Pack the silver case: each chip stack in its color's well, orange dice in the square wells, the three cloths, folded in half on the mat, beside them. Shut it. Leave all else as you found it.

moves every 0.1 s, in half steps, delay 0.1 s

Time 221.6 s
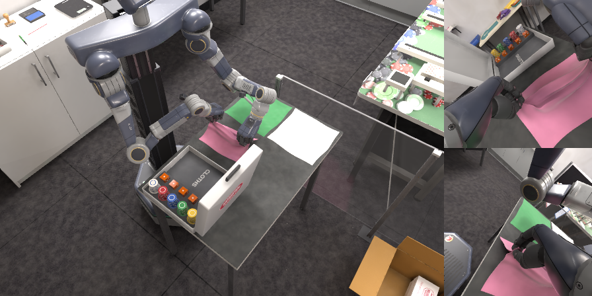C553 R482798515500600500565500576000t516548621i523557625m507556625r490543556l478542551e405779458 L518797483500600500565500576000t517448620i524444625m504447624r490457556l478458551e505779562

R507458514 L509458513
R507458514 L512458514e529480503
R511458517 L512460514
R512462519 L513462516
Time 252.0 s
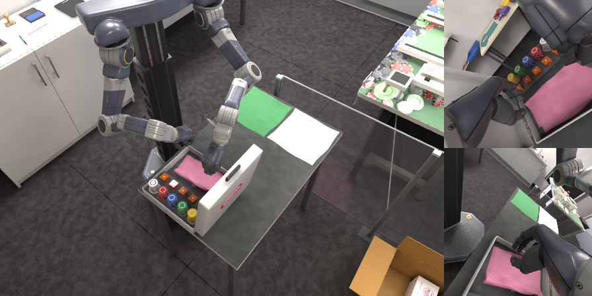C553 R452780465500600499570501572015t515532624i523561625m506562625r490540566l479539560e378762478 L485780436516599495569492572015t515468625i523438625m506438625r490459566l478461559e520740525

hold
hold
hold
hold
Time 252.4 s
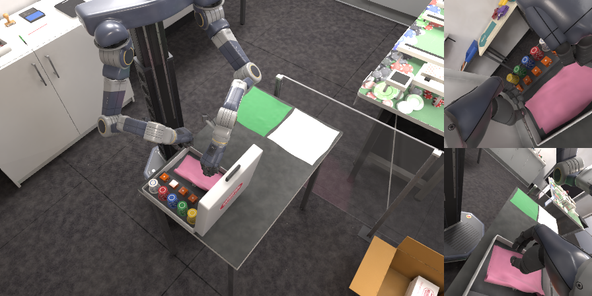C553 R451781463500600500570500571015t515532624i523561625m506562625r490540566l479539560e379762480 L484781434516599497569491572015t515468625i523438625m506438625r490459566l478461559e521739525

hold
hold
R497500499
hold
